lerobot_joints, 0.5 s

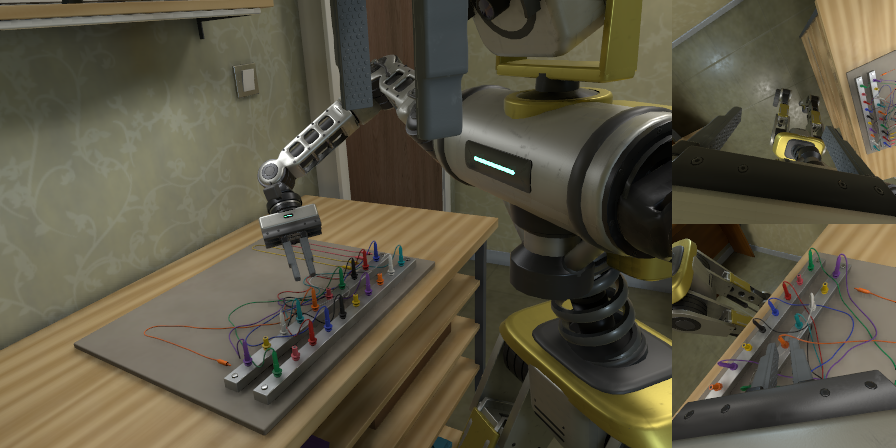R joints 47 103 -80 102 145 -69 -109, 255 -388 897, -1 74 -68, 99 -7 -10, 17. L joints 160 40 -113 101 145 -106 58, 294 173 1269, 0 0 -100, 0 -100 0, 110. Torso joints 408. Base. Camera 411 460 1312, -24 -90 -36, -95 29 -10
{"right_j1.pos": 46.5, "right_j2.pos": 103.1, "right_j3.pos": -79.9, "right_j4.pos": 102.1, "right_j5.pos": 144.7, "right_j6.pos": -69.2, "right_j7.pos": -109.5, "right_grip.pos": 16, "left_j1.pos": 159.5, "left_j2.pos": 40.0, "left_j3.pos": -112.8, "left_j4.pos": 101.2, "left_j5.pos": 144.8, "left_j6.pos": -105.6, "left_j7.pos": 58.4, "left_grip.pos": 100, "t1.pos": 407.6, "forward.pos": 0.0, "left.pos": 0.0, "turn_left.pos": 0.0}

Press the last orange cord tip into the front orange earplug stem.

{"right_j1.pos": 46.7, "right_j2.pos": 87.1, "right_j3.pos": -65.5, "right_j4.pos": 93.9, "right_j5.pos": 132.4, "right_j6.pos": -82.1, "right_j7.pos": -41.1, "right_grip.pos": 16, "left_j1.pos": 159.5, "left_j2.pos": 40.0, "left_j3.pos": -112.8, "left_j4.pos": 101.3, "left_j5.pos": 144.8, "left_j6.pos": -105.6, "left_j7.pos": 58.4, "left_grip.pos": 100, "t1.pos": 407.6, "forward.pos": 0.0, "left.pos": 0.0, "turn_left.pos": 0.0}
